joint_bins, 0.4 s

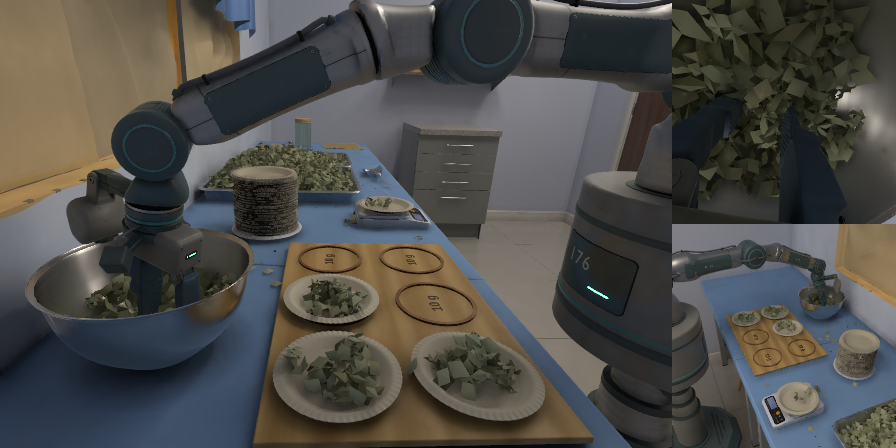R joints -7 81 33 -8 56 128, 837 73 42, 18 -9 -98, 87 -45 20, 49. Torso joints 221. Base. Camera 617 531 342, -6 -94 -33, -100 5 3

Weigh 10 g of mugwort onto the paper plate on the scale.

125 119 135 112 131 178 179 128 128 128 128
